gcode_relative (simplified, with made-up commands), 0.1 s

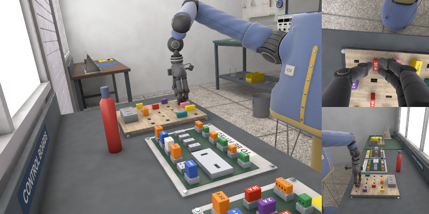R 572 -311 990, 0 0 -100, -6 100 0, 12, tips 0 -17 177, 15 18 178, -15 17 178. Base. Camera 932 838 1330, -21 -93 -30, -96 25 -11

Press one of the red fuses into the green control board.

G91 G1 X0.0 Y0.0 Z0.0 A0.0 B0.0 C0.0 S0.0
M100 (thumb) 0.0 9.8 -5.0
M100 (index) 0.0 -8.1 -3.8
M100 (middle) 0.0 -8.1 -3.8
